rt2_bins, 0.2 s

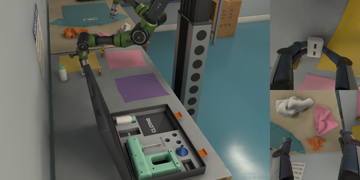R 278 -549 243, 18 -29 -94, 36 91 -21, 126, tips 0 -75 146, 12 74 147, -12 74 147. L 553 -87 34, 0 0 -100, 27 -96 0, 35, tips 0 26 145, 12 -26 146, -12 -26 146. Base. Camera 563 1454 884, -18 -81 -56, -98 22 0

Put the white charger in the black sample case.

0 128 128 128 128 128 128 0 128 128 128 128 128 128 128 128 128 129 130 137 128 127 128 215 128 128 128 128 128 128 128 128 128 128 128 128
